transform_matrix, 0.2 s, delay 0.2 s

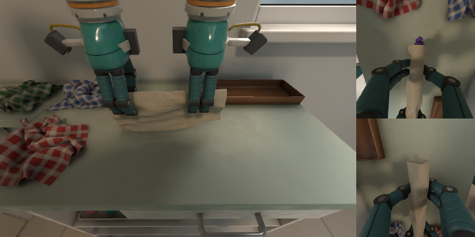R 425 -39 888, 13 0 -99, -99 1 -13, 8, tips 0 -12 144, 12 13 145, -12 14 146. L 425 101 886, 12 1 -99, 99 -1 12, 17, tips 0 16 145, 12 -16 146, -12 -20 147. Base. Head 0 42. Camera 192 0 1049, 74 0 -67, 0 -100 0
right matrix: -0.011 -0.991 0.131 0.425 -1.000 0.011 0.000 -0.039 -0.002 -0.131 -0.991 0.888; gripper: 0.008; thumb: 0.000 -0.012 0.144; index: 0.012 0.013 0.145; middle: -0.012 0.014 0.146
left matrix: 0.009 0.993 0.119 0.425 1.000 -0.010 0.006 0.101 0.007 0.119 -0.993 0.886; gripper: 0.017; thumb: 0.000 0.016 0.145; index: 0.012 -0.016 0.146; middle: -0.012 -0.020 0.147
base: 0.000 0.000 0.000
head: -0.002 0.733

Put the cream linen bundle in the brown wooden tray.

right matrix: -0.010 -0.983 0.185 0.447 -1.000 0.011 0.001 -0.039 -0.003 -0.185 -0.983 0.906; gripper: 0.003; thumb: 0.000 -0.010 0.144; index: 0.012 0.011 0.145; middle: -0.012 0.011 0.145
left matrix: 0.008 0.986 0.165 0.447 1.000 -0.009 0.006 0.101 0.007 0.165 -0.986 0.904; gripper: 0.001; thumb: 0.000 0.013 0.144; index: 0.012 -0.014 0.146; middle: -0.012 -0.015 0.146
